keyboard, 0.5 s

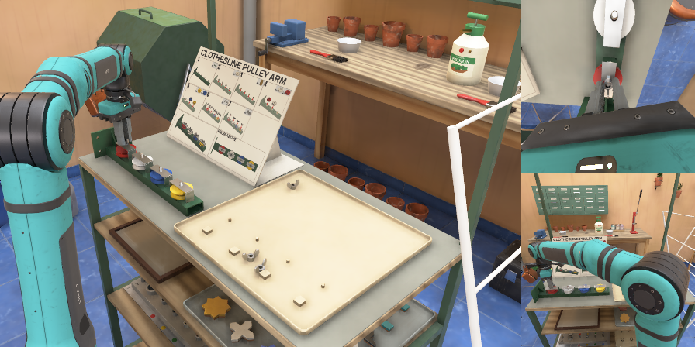R -372 593 1232, 0 100 0, -51 0 -86, 16. Camera 667, 1 49 87, 100 -2 0

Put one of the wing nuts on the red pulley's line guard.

> a1 r1 s1 e7 z23
